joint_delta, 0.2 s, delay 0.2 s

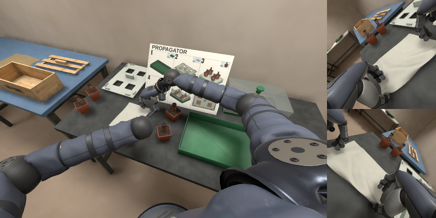R joints 49 47 -55 89 76 -54 -19, 588 -204 46, 2 5 -100, 67 74 5, 34, tips 15 22 124, 24 71 125, 6 71 125, -10 41 66, -21 39 59. L joints 64 3 -92 98 30 -112 118, 464 -49 45, 5 1 -100, -87 -50 -5, 33, tips 15 -23 124, 24 -71 125, 7 -71 125, -10 -40 66, -21 -39 60. Torso joints 683. Base. Head -29 49. Camera 119 -37 591, 58 -31 -75, -48 -88 0

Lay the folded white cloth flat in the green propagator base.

R465498501490494546482501t500499500i500500500r500500500l501500500 L478494469477463523510501t500499500i500500500m500499500r500499500l501500500 B500500500 E501500
